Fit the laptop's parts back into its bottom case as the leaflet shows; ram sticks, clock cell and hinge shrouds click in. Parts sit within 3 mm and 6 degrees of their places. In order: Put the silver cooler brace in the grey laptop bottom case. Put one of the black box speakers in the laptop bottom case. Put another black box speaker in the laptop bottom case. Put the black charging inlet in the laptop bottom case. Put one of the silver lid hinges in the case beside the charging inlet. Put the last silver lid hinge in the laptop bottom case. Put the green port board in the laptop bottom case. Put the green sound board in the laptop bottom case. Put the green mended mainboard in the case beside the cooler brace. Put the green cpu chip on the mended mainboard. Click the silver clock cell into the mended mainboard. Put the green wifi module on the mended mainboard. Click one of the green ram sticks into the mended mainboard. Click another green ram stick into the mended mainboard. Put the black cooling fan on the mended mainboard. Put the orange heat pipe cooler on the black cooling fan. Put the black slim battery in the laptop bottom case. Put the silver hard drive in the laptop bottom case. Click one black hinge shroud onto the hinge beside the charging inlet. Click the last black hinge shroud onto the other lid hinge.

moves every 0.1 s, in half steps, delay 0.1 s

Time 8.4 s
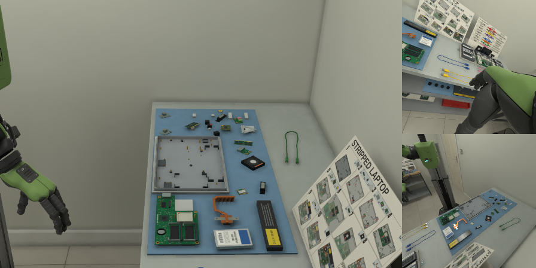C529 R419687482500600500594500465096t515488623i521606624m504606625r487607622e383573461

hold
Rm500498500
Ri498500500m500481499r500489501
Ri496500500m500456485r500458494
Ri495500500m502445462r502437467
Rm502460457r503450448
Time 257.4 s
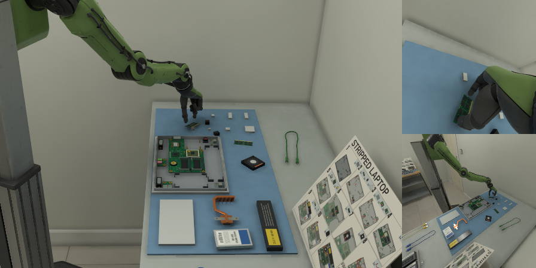C529 R499734695505598480551515585030t515516625i515578625m506544574r490540566e451653626

R500516502500500500500
R500508500
R500504498500500500500
hold
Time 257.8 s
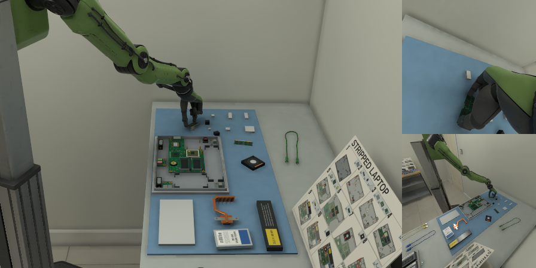C529 R499738695505598480551515585030t515515625i515577625m506544574r490540566e453650630

hold
Rt500506499i500496500
Rt500506500
Ri500496500
Rt501503500i500498500
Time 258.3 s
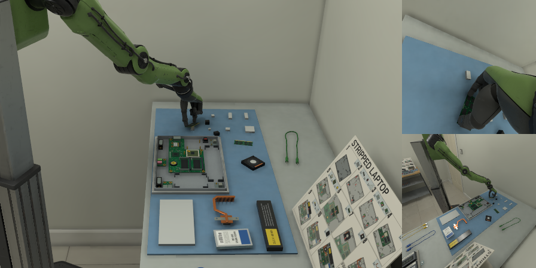C529 R499738695505598480551515585028t514517625i515577625m506544574r490540566e452650630

Rt501507499i501494500m500500498r500501498
R500504498t501508498i501493499m500500497r500500497
R500500498m500500497r500500497
R500496498m500500497r500500497
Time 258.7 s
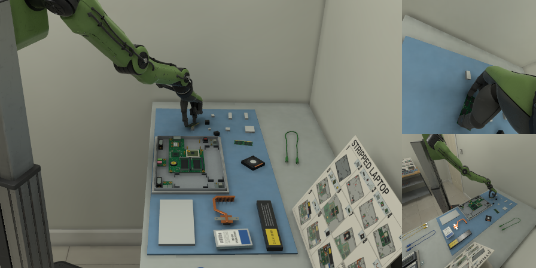C529 R499738695505598480551515585028t515517624i515576625m507544572r490540564e452650629

R500488500m500500497r500500497
R502476500m500500497r500500497
R500468500500500498500
R498466498m500500497r500501498
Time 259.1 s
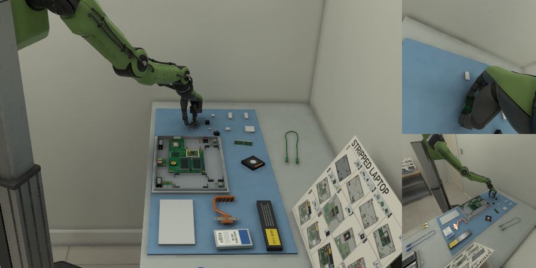C529 R500735695505598480551515585027t515518624i516576625m507544568r490540560e451654626

R498474500
R500488500
Rm500501498r500501499
hold
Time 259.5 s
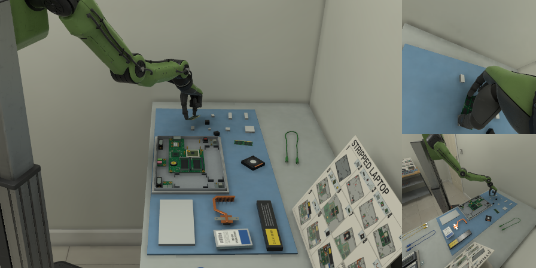C529 R499730695506598480551515585027t515518624i516576625m507544566r490541558e451655623

hold
hold
hold
R500498504
hold
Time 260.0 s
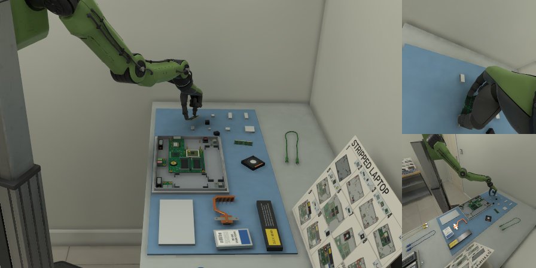C529 R499730695506598480551515585027t515518624i516576625m507545564r490542558e451655624

hold
hold
R505502476502504498500
R512502451506510494500
